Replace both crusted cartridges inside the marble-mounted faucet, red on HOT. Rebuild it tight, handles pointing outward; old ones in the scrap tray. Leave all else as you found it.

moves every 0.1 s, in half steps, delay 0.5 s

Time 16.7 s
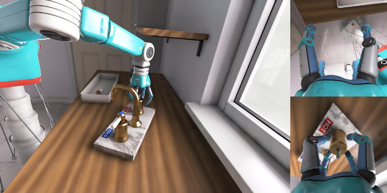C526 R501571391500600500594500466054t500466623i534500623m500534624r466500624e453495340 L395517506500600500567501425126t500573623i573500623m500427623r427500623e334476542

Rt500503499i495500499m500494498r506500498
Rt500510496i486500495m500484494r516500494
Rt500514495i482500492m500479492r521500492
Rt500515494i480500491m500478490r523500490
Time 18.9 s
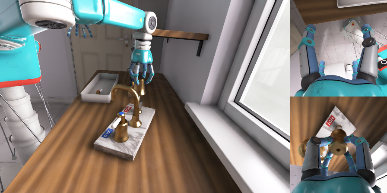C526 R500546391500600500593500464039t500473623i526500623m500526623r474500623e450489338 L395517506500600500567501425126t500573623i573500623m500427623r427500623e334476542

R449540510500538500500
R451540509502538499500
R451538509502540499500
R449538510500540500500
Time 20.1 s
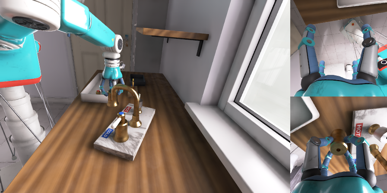C526 R469569397500600500537500407039t500473623i526500623m500526623r474500623e447490332 L395517506500600500567501425126t500573623i573500623m500427623r427500623e334476542

R499502498500500500500t500498500i502500500m500502500r498500500
Rt500497500i503500500m500503500r497500500
Rt500496500i504500500m500504500r496500500
R499496498t500490500i510500500m500511500r490500500
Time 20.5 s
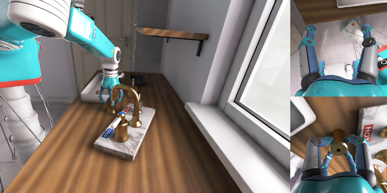C526 R468578397500600500534500406039t500473623i526500623m500526623r474500623e449493334 L394517506500600500567501425126t500573623i573500623m500427623r427500623e334476542

Rt500492500
Rm500507500
hold
hold
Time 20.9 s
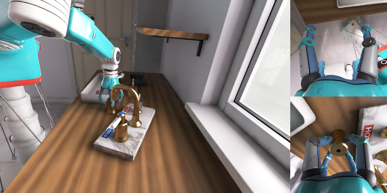C526 R468579397500600500534500406045t500470623i529500623m500529623r471500623e449493334 L395517506500600500567501425126t500573623i573500623m500427623r427500623e334476542

hold
R499470498
R502440499500502500500t500504500i496500500m500496500r504500500
R512424496500508500500t500505499i493500499m500493499r507500499
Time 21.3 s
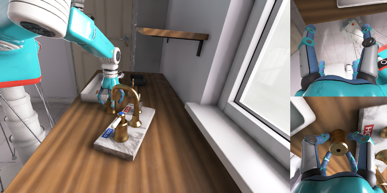C526 R468579397500600500534500406063t500462623i538500623m500538624r462500624e449493334 L395517506500600500567501425126t500573623i573500623m500427623r427500623e334476542

R525422493500516500500t500503500i497500500m500497500r504500500
R541430490500526500500t500506499i491500498m500491498r509500498
R551442490500532500500t500500501i501500500m500501500r499500500
R554450488500536500500t500499500
R554452488500536500500
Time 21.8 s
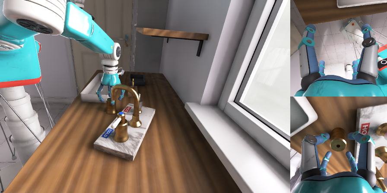C526 R468572397500600500533500406062t500462623i538500623m500538624r462500624e448491333 L395517506500600500567501425126t500573623i573500623m500427623r427500623e334476542

R556454486500534500500
R555456489500534500500
R555462489500534500500
R554474488499534498500
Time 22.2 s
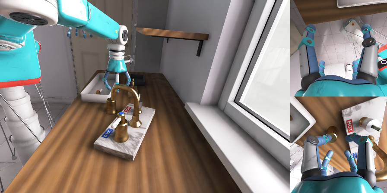C526 R477558395500600500516500401050t500468623i531500622m500531622r469500622e445488331 L394517506500600500567501425126t500573623i573500623m500427623r427500623e334476542

R545510490499528498500
R534544491500520500500
R518550494500512500500
R505538496
